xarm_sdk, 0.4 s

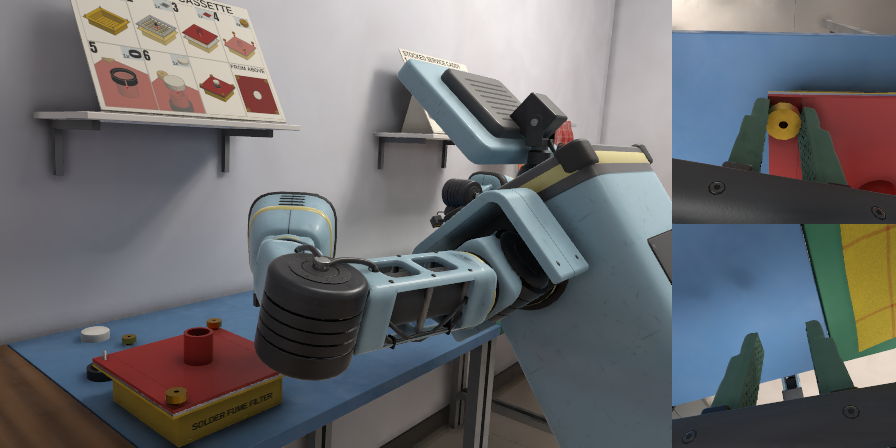R 397 -199 91, 0 -1 -100, -9 -100 1, 35. L 341 387 89, 0 1 -100, 21 98 1, 25. Base. Camera -242 947 410, 66 -74 -15, -74 -67 4
right.set_servo_cartesian([396.8, -199.4, 90.7, 179.5, 0.2, -4.9])
right.set_gripper_position(274)
left.set_servo_cartesian([341.4, 387.1, 89.4, 179.7, -0.3, 168.0])
left.set_gripper_position(190)
base.move(0.0, 0.0, 0.0)

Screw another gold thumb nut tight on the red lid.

right.set_servo_cartesian([397.4, -199.2, 90.4, 179.5, 0.2, -4.9])
left.set_servo_cartesian([341.9, 387.6, 88.4, 179.7, -0.3, 165.5])
left.set_gripper_position(158)
base.move(0.0, -0.1, 0.0)
